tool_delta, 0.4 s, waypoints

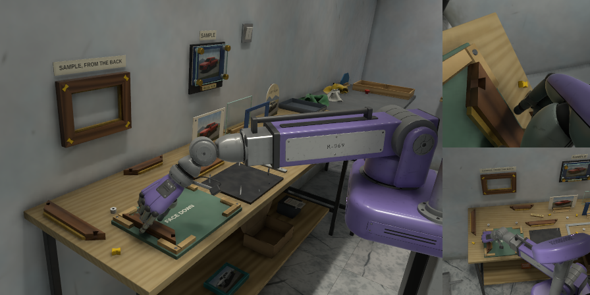R -143 541 809, -34 89 30, -58 6 -82, 26, tips 15 16 122, 15 79 123, 6 35 82, -8 31 76, -18 32 67. Base. Camera 578, 2 37 93, 100 -6 0

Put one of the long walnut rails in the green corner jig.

R450508481497499501501t500500500i500500500m500501504r500501502l500501505
